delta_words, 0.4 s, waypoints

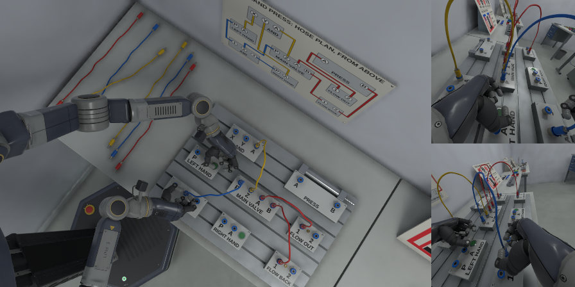R -87 1160 82, 46 69 56, 78 0 -63, 11, tips 17 29 107, 17 65 108, 6 44 74, -10 41 65, -21 39 59. L 11 1187 154, -24 71 -66, -97 -11 23, 13, tips 17 -27 106, 17 -67 108, 6 -43 74, -10 -41 66, -21 -39 59. Base. Camera 1237, 0 98 20, 100 0 0

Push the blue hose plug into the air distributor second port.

R down 6 away 1 tipaway 0 open 1t500500500i500500500m500500499r500499500l500500501 L right 0 open 1t500501501i500500500m500500500r500500500l500500500 B500500500
